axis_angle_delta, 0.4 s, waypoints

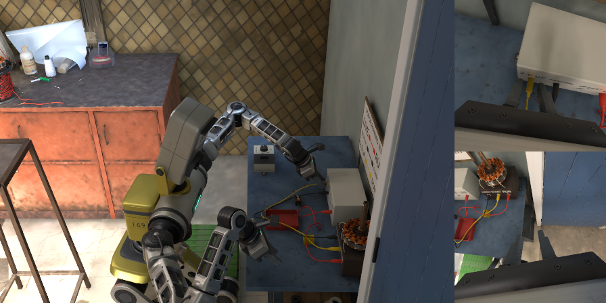R 400 -215 1004, 52 24 -82, 42 -91 0, 31. L 504 361 834, 58 10 -81, 17 -98 0, 31. Base. Camera 521 -1236 2090, -19 80 -57, 98 21 -4

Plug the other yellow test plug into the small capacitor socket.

right position: 0.0 0.0 0.0
left position: -4.6 -1.8 9.9; rotation: -0.46 0.88 -0.04 0.6
base: 0.0 0.0 0.0
